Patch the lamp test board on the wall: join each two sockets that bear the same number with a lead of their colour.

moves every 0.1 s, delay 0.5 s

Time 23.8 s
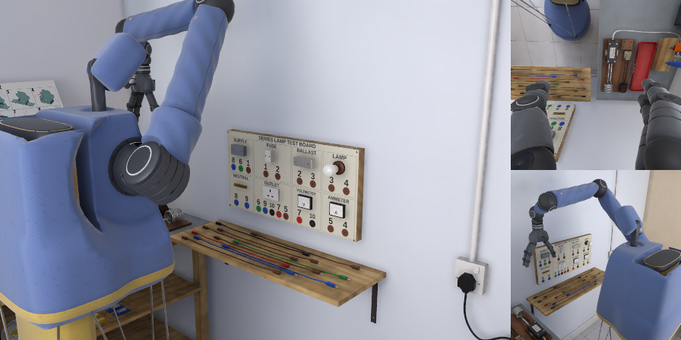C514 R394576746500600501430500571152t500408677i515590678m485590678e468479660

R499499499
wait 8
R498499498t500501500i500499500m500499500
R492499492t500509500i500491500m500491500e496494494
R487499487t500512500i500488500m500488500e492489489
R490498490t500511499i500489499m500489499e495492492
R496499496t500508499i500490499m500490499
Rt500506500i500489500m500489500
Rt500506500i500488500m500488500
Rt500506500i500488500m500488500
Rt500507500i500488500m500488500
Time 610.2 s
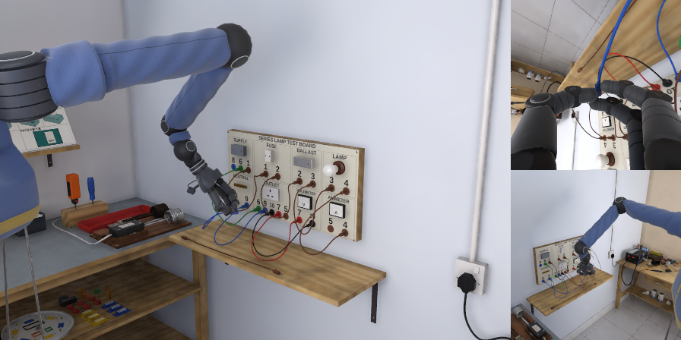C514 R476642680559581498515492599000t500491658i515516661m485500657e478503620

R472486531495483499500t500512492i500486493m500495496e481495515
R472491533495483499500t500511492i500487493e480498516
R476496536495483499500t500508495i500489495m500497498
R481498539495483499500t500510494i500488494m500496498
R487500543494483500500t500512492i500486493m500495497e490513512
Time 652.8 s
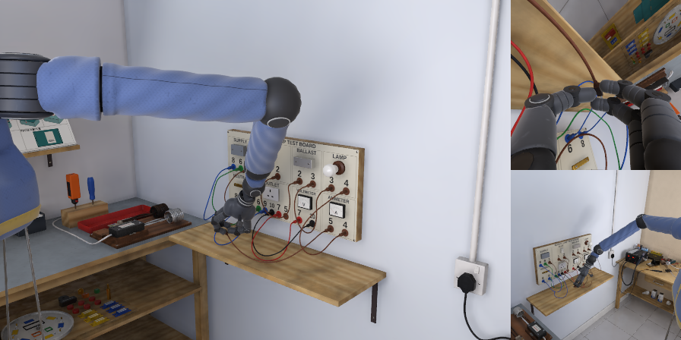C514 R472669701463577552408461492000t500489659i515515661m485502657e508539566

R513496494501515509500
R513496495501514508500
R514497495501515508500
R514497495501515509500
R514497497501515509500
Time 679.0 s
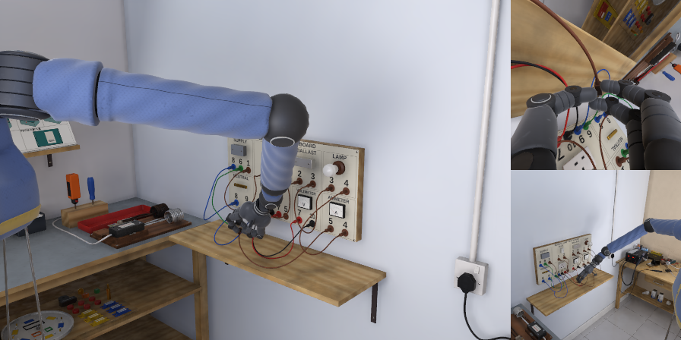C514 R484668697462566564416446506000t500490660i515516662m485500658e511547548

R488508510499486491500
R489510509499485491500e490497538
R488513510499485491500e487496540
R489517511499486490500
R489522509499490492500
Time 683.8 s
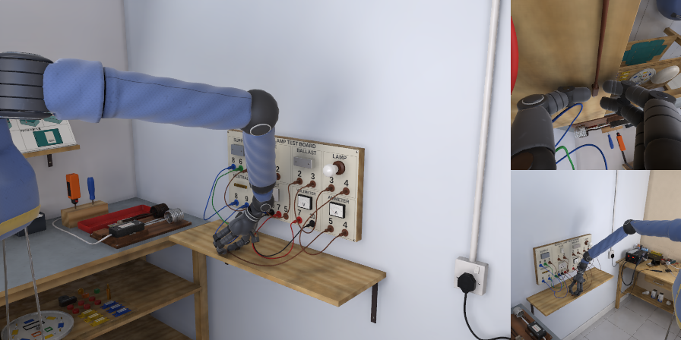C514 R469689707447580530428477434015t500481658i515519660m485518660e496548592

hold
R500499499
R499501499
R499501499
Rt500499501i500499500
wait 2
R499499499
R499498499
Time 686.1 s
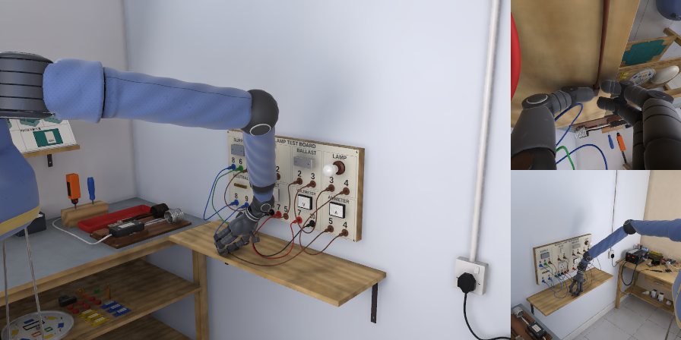C514 R469689706447580529428476434006t500486659i515516660m485512660e496548592

Rt500510492i500489495m500492495
Rt500511493i500488495m500492495
Ri500487495
Rt500511493m500495497
R499498499
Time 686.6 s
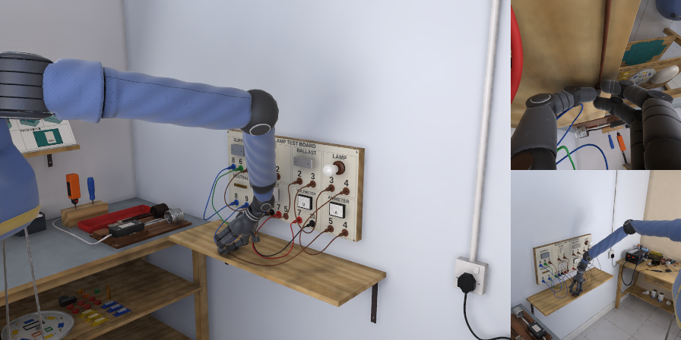C514 R469689706447580529428476435000t500490659i515516660m485507660e496548593

R499492499m500495497
R498484499
R498476499t500508495i500488494m500497498
R498478499t500504498i500491496m500499500e502489501
R499488499m500500501
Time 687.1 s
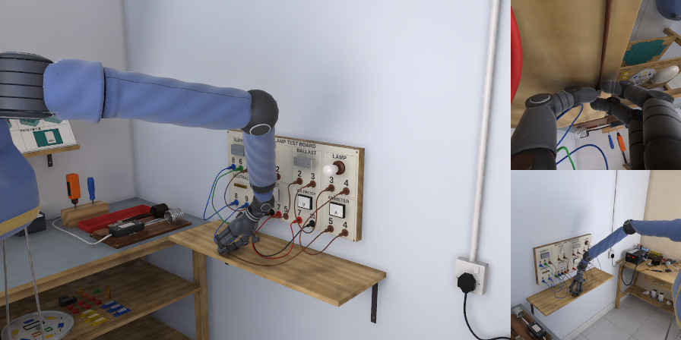C514 R469689707447580529428476434000t500490658i515517659m485502657e496548593

Rm500499500
Rt500505497
hold
hold
R504488494500506503500t500506496i500491495m500498498
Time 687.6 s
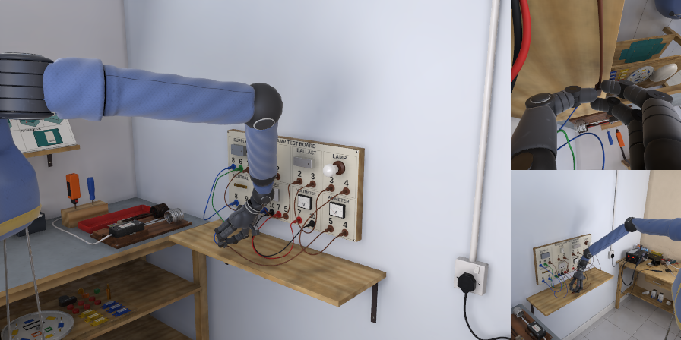C514 R469682706447580530428477434000t500490658i515516661m485502658e498543590

R509478490500512506500t500507496i500490495m500497498
R512477487500514508500t500508495i500489494m500496497
R511481488501514509500m500497498
R511485490501515509500t500509494i500488493m500496497
R510486491500515509500t500511493i500486493m500494497
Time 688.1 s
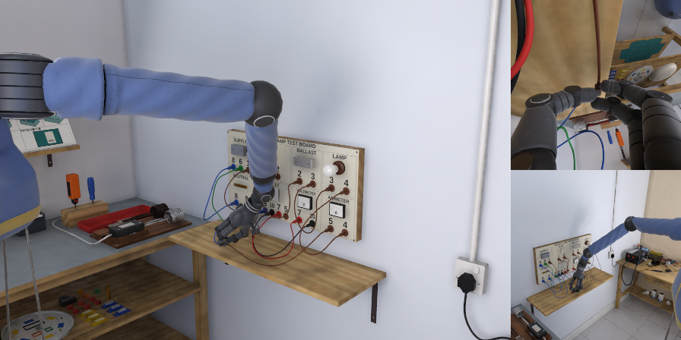C514 R469681706447579529428476434000t500490659i515516661m485503659e498542590

R509488491501515509500i500487493m500495497
R509490491501516509500t500509495i500488494m500497498
R509491491501515509500m500497498
R510492492501515509500
R510495493501515509500t500507496i500489494m500498499
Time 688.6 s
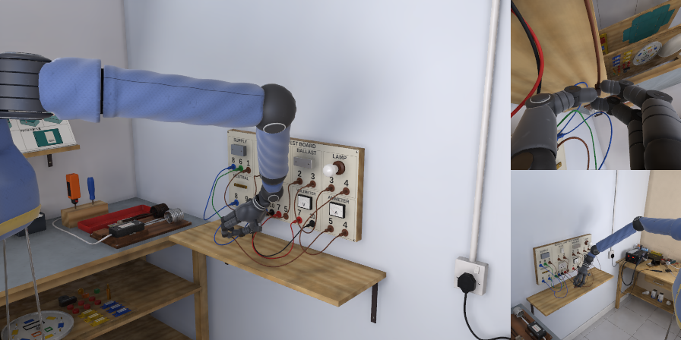C514 R476672701445572544418465454000t500490659i515516661m485502658e506543570

R510496494501515509500e501509479
R510495495501516509500
R510495496501516509500
R511496495501515508500t500508495i500488494m500497498
R511496497501515508500t500510494i500487493m500495497
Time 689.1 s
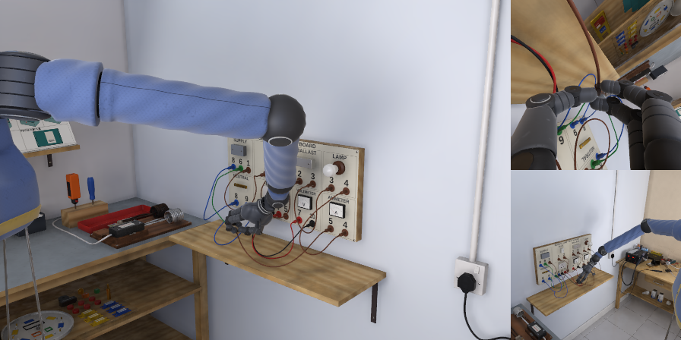C514 R481667698448563558415452476000t500490659i515516661m485501658e510548552

R512497497501516509500t500507495i500489494m500498498
R511498499501515509500m500498498
R512498499501515508500t500509494i500488493m500496497
R513498500501516508500t500507495i500489494m500498498
R513499500501516508500t500509495i500488494m500497498
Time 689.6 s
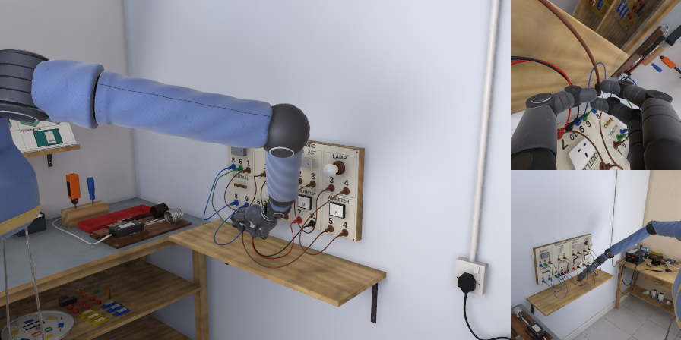C514 R488665695458554573423437503000t500490659i515516661m485502658e510552540

R512501500500515508500e499506500
R513502502501515509500t500508495
R515503506501515508500i500488493
R521508511500513507500t500510493i500486492m500495497
R526510518500510505500t500512492i500485491m500494496
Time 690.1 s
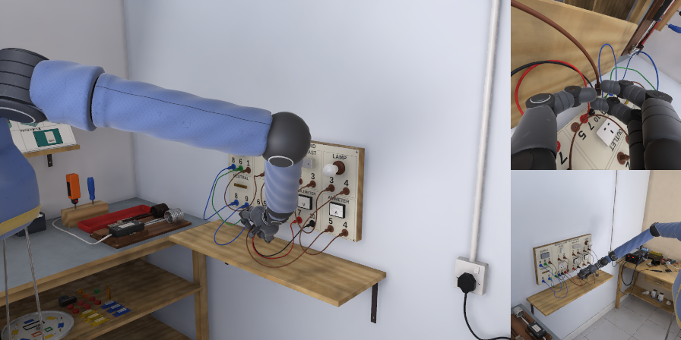C514 R496664695473547584438425523000t500490659i515516661m485502658e510556533

R523512519500506503500t500510493i500486492m500495497
R518509517t500512492i500485491m500494496
R509504509t500514491i500484490m500493495
R502500502500501499500t500513492i500484491m500494496
Rt500512493i500485492m500495497
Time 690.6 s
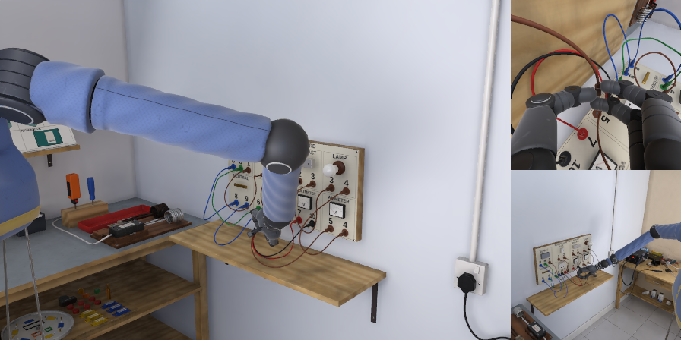C514 R506667698489544589460416537000t500490659i515516661m485501658e509560534

Rt500508495i500488493m500497498
Rm500498499
R500496502
R507483514
R513471525
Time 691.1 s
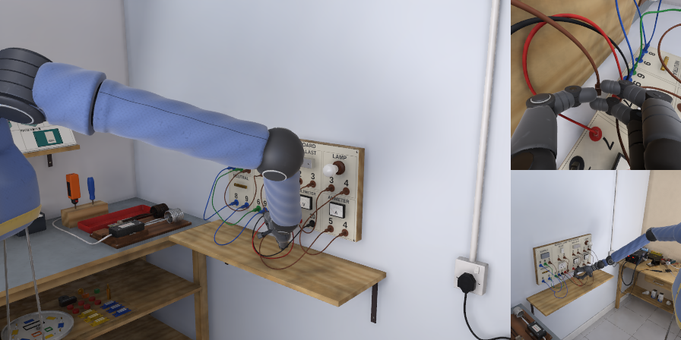C514 R515672706493544590464415539000t500490659i515516661m485501658e507565541

R510476520t500510493i500489495m500496497e500494516
R505490508499500500500t500509494i500490496m500497498
hold
hold
hold
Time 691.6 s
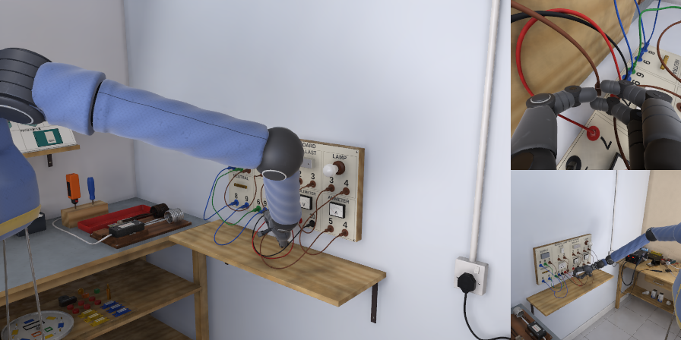C514 R516669708493544590464415539000t500490660i515516661m485501658e507564542

hold
hold
R502498502500499499500
R504498505500498499500
R504498505500498499500
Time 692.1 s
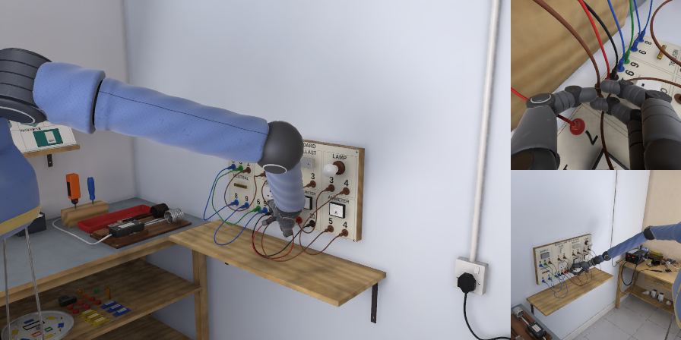C514 R520663714493544589464415539000t500490659i515516661m485501658e508562546

R502498504
R502497503
R502497502t500510493i500489494
Rt500512492i500487494m500495497
Rt500513491i500486493m500493496
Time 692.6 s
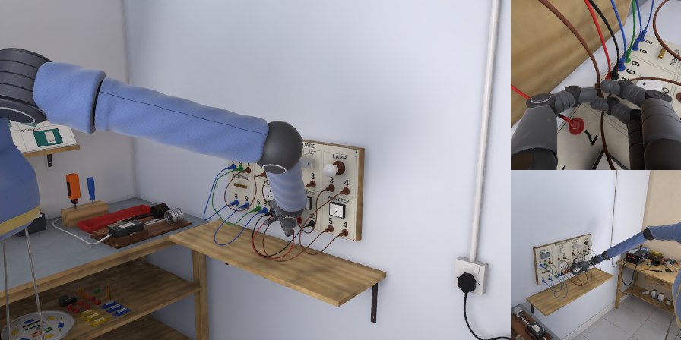C514 R521663715492544589463416539000t500490659i515516661m485501658e507562547

R500498501t500515490i500484492m500492495
Rt500516488i500482490m500491494
Rt500518487i500481489m500490493
hold
R501498502t500520485i500479488m500489492
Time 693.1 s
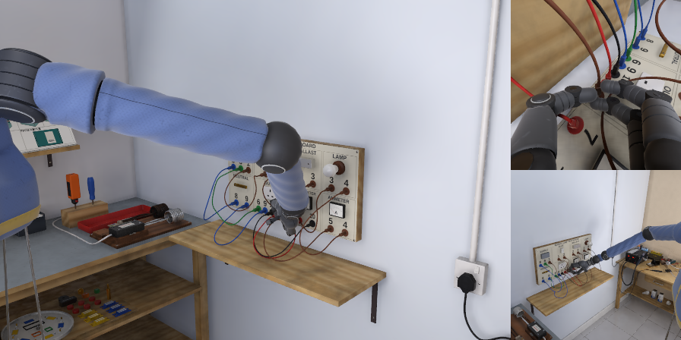C514 R522663716491544589462416538000t500491659i515516662m485501658e507563548

R503497504
R503497504
R504497503i500478487m500489492
R503497503
R503497503
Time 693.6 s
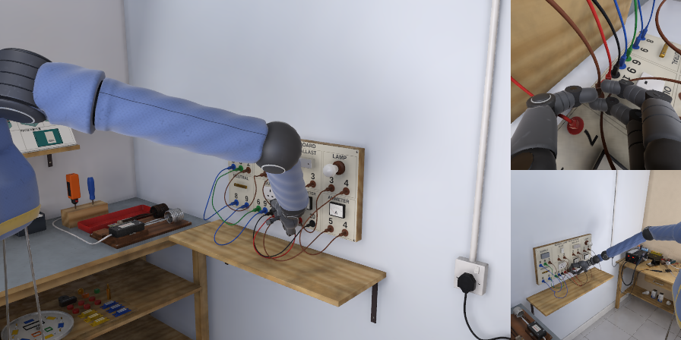C514 R522663716491544589462416538000t500491659i515516662m485500658e507563549

hold
hold
hold
hold
hold
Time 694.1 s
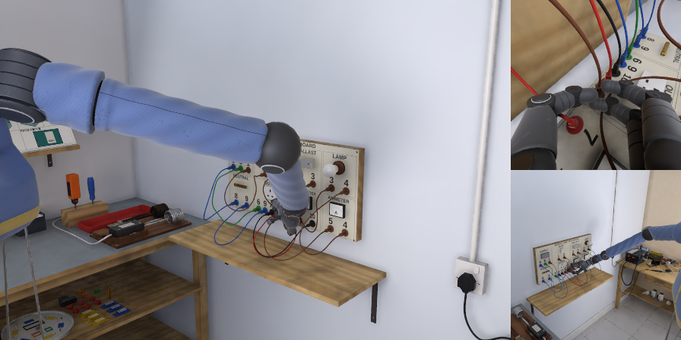C514 R523663717491545589462416538000t500492658i515517662m485500657e507563550

hold
hold
R499498500t500517487i500480488m500492494
R497498498501501501500t500506494i500488493m500502499
R495499497502505504500t500494500i500498497m500514502
R495500497502509507500t500489502i500501498m500516503
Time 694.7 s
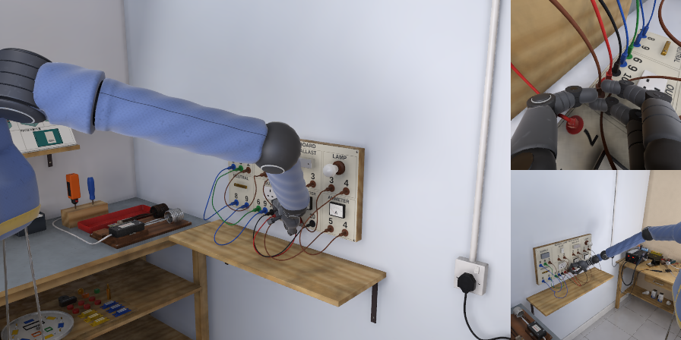C514 R523663717491544589462416538000t500492658i515517662m485500657e507563550

R495500498503511509500t500488502i500502498m500515503
R495500498504512509500t500493500i500503499
R495500499504512509500t500498499i500502500
R496500500503512509500i500501500
R497501501503512509500t500501500e496510503
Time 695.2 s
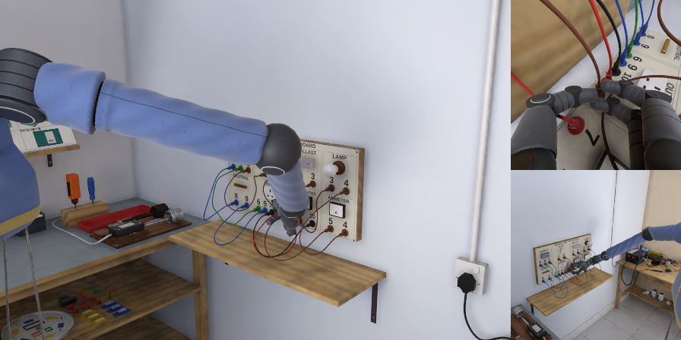C514 R523664717493543590466414539000t500490657i515516662m485503657e507564549

R497499501504512509500
R497500501503512509500
R498500501503512509500
R498500500502507505500
R498499500501502501500
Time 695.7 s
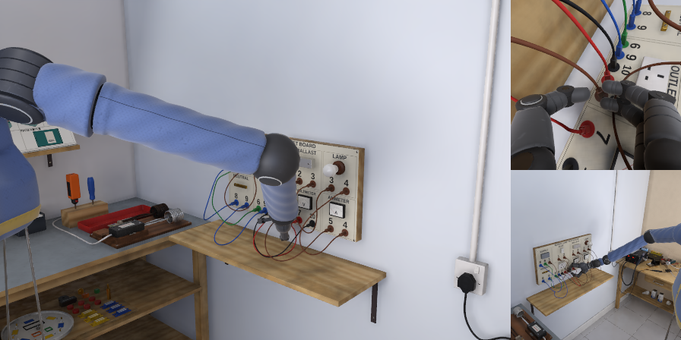C514 R522665717506538592491408539016t500480658i515518660m485518660e505570545

hold
hold
R498498499t500504500i500496500
R497498499t500505500
Ri500496500
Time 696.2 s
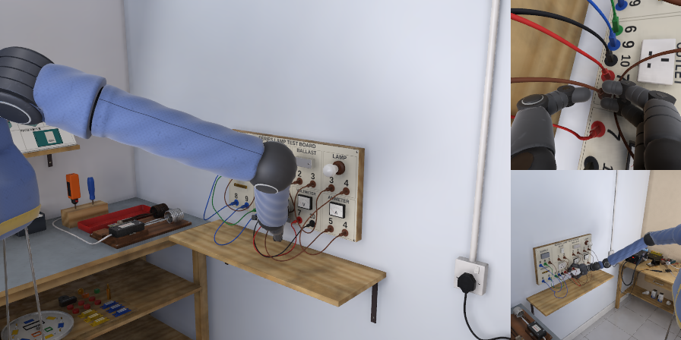C514 R521666717519536592513407534015t500481658i515518660m485518660e504574545

Rt500504500i500496500
Rt500503500i500496500
Rt500503500i500495500
Rt500503500i500501500
Rt500503500
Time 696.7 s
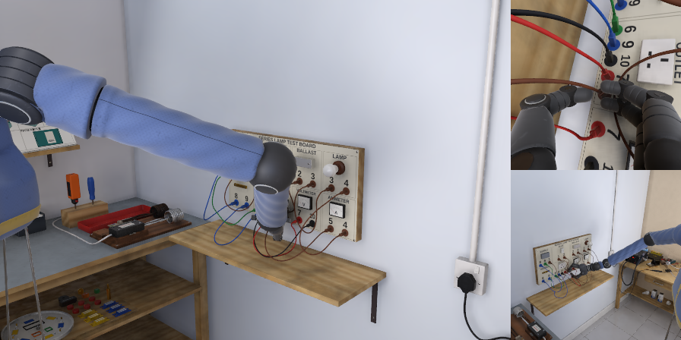C514 R521666717519535592513407533010t500484658i515515660m485519660e504574545

Rt500503500
R499498500t500504500
R501497502
R503496505t500499500i500499500
R504495506t500501498i500497499m500497499
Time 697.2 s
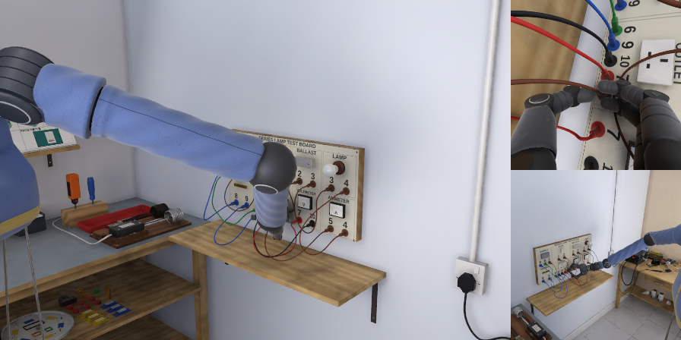C514 R521666717519535592513407533004t500489658i515512660m485519660e504574545

R506494508
R509494509
R510494509
hold
R510495508
hold
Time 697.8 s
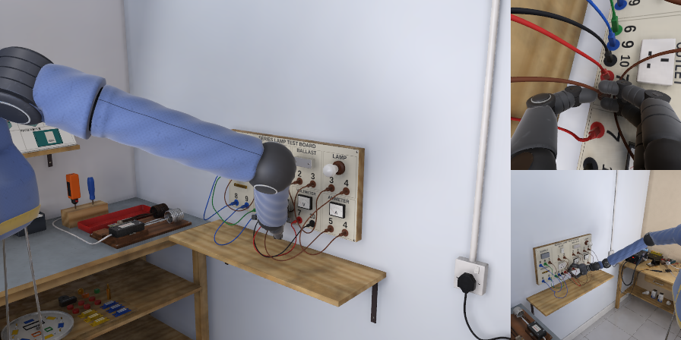C514 R521665718519535592513407533002t500491658i515512659m485518660e504574546

hold
R504497503t500503501i500501502m500500501
R498497500500501500500t500498501i500504502m500501501
R497498498502505498500t500493501i500506502m500501501
R496498498505510495500t500491501i500506502m500501501e495512505
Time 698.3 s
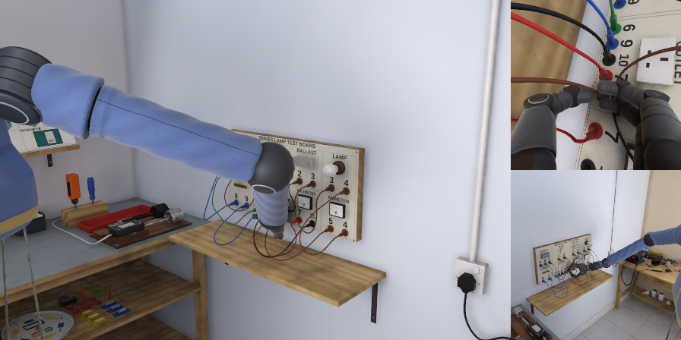C514 R522665719518535592512407533002t500489657i515511657m485516658e503575547

R496498497506512494500t500493501i500505502
R497498498506512494500
R498498498504508496500i500501500
hold
hold
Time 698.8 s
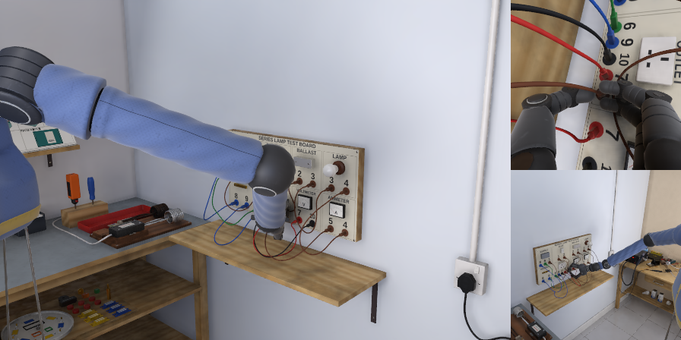C514 R522665718524532591512405530009t500485658i515515659m485518659e503576546

hold
R499498500t500505500i500496500m500496500
R499498500501500500500i500495500m500495500
Rt500505500i500495500m500495500
Rt500504500i500499500m500495500
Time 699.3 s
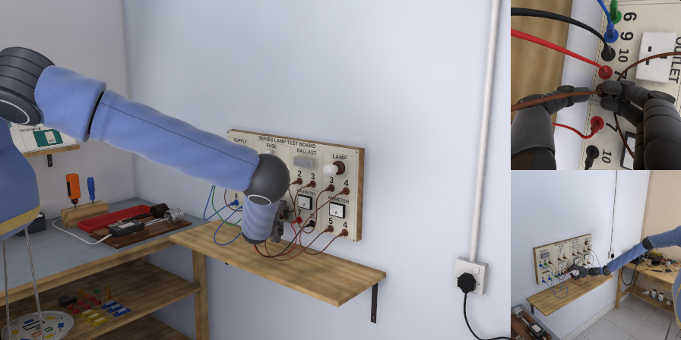C514 R522665717538525589509403523016t500480658i515518660m485518660e500582548

Rt500503500i500501500m500495500
Rt500503500m500495500
Rt500504500m500495500
Rt500504500m500495500
Rt500504500m500495500
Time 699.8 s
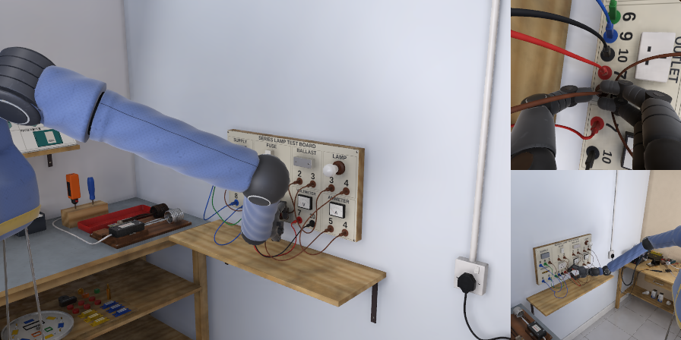C514 R522665718538524589509403522006t500485658i515514660m485513660e500582549

Rt500504500m500496500
R501497501t500502498i500496498m500497498
R503495504t500502498
R505494505
R506494506t500503499i500497499
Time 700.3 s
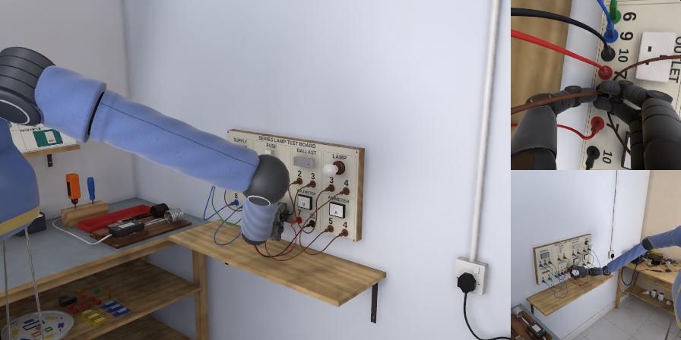C514 R522665718538524589509403522000t500490659i515516660m485506660e500582549

R508493507
R510493508
hold
R509494506
Rt500506499i500497500m500498499
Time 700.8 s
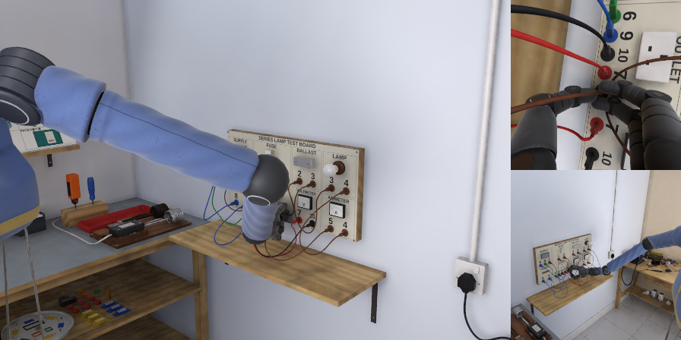C514 R522665718538524589509403522000t500490657i515514659m485504659e500582549

hold
Rt500507498i500496499m500497499
hold
R503495501t500507497
R501496501t500503498i500498499m500502500
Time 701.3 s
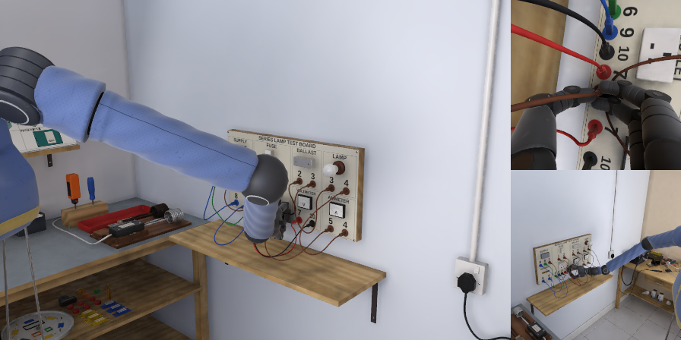C514 R524665720538524589509403522000t500489658i515513659m485503659e500582550

R498497499t500496500i500502500m500510501
R495498496t500491500i500504500m500515501
R494498493t500491500i500504500m500514501
R495497494
R497497497t500498500m500503500
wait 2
R499499500t500505500i500496500m500496500
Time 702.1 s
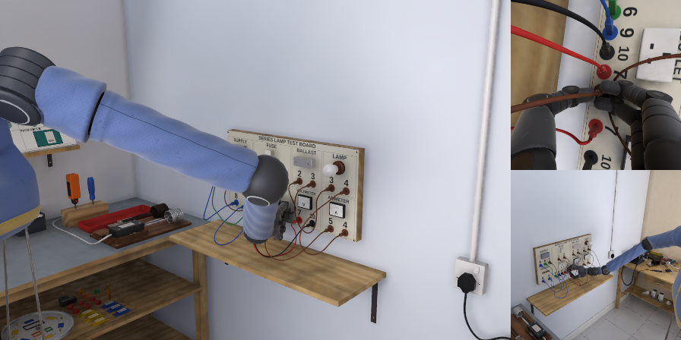C514 R523665719539524589509403522005t500486658i515516660m485510659e500583550

R499499500499500499500t500506500m500495500
Ri500495500
Rt500504500i500501500m500495500
Ri500501500m500495500
Rt500503501
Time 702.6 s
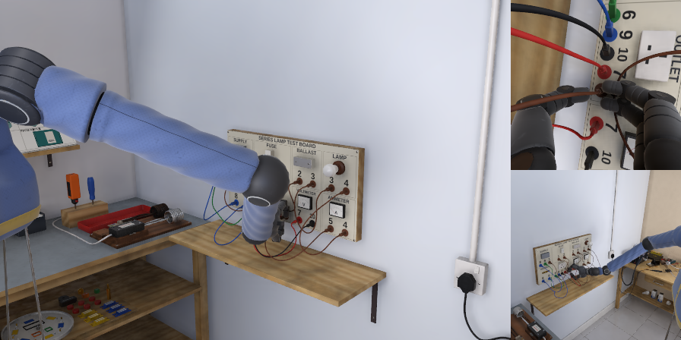C514 R522665718539524589509403522016t500480658i515518660m485518660e500582548

Rt500503500m500495500
Rt500504500m500495500
Rt500504500m500495500
Rt500499500m500495500
R500497501t500506495i500493497m500495497
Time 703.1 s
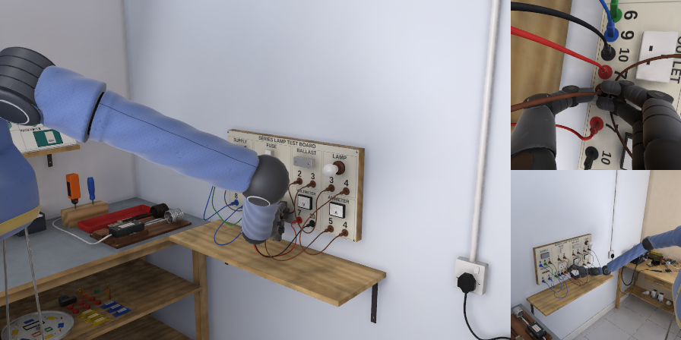C514 R522665718539524589509403523004t500487658i515516660m485511660e500582549

R501497502t500514490i500486494m500489493
R501497503t500517488i500484492m500488491
R503496503t500518488i500483492m500488492
R504494504t500518487i500483491m500488492
R505493505
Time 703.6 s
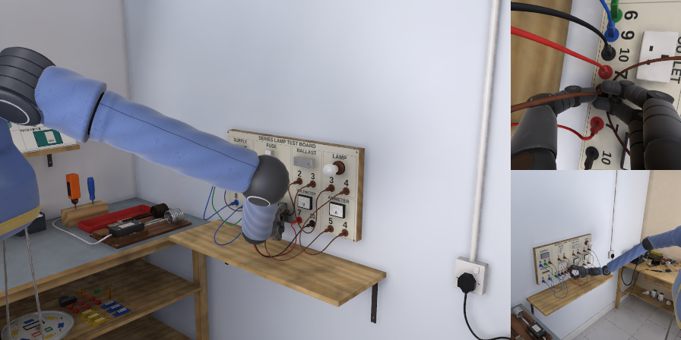C514 R522665718539524589509403523000t500490659i515517660m485505660e500582549

R505494505
R505494504t500518488i500484492m500490493
hold
hold
R502496501t500515490i500487493m500493494e500498505
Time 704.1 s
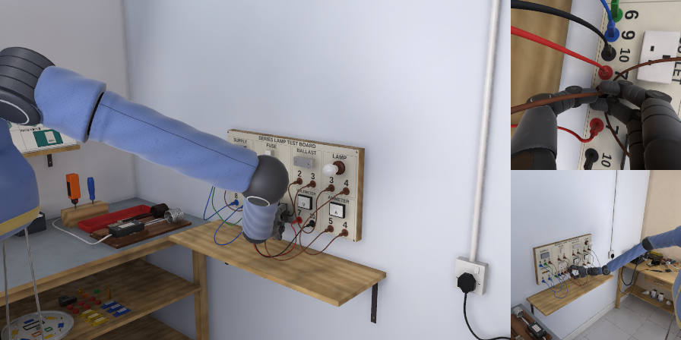C514 R523665719538525589509403523000t500492657i515514659m485500657e500583549

R499498499t500501497i500497497m500507499
R498498498t500485502i500509501m500522503
R498496495t500478504i500513502m500519503
R496494489t500478505i500515502m500520503
R494490484t500490502i500508501
R489484477t500498499
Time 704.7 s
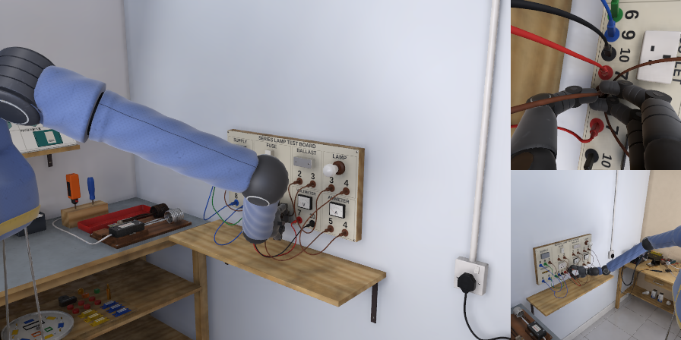C514 R523666719538525589509403523000t500492657i515514659m485500657e500582550

R484479472
R477475468i500499500e509482473
R473471467e509479473
R470468467
R469467468
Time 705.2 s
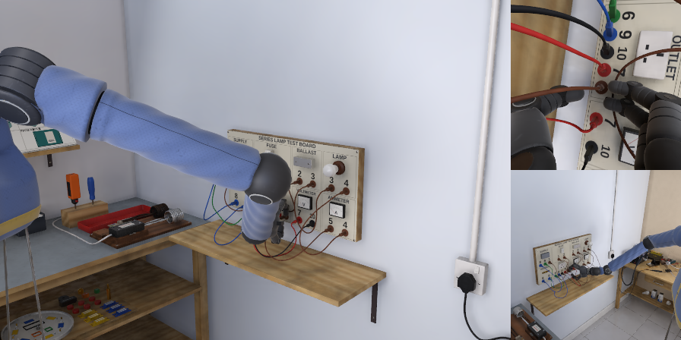C514 R522664715539524589509403523035t500469660i515529660m485525660e501580546

R469466469
R469464470
R470463470
R471462471
R472462473e503478478
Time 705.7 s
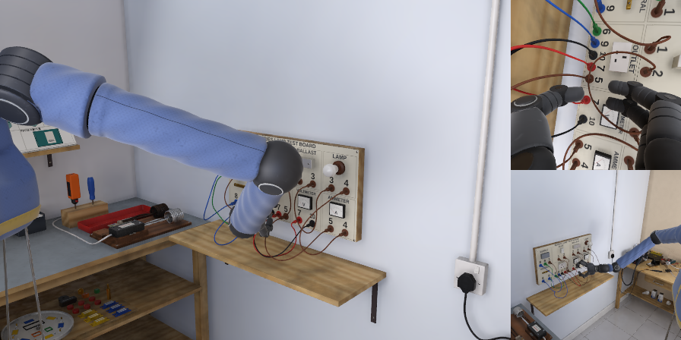C514 R510650697539525589509403523035t500470659i515528660m485528660e506570530

R474463476e503478482
R478467480
R483473485
R490483492
hold
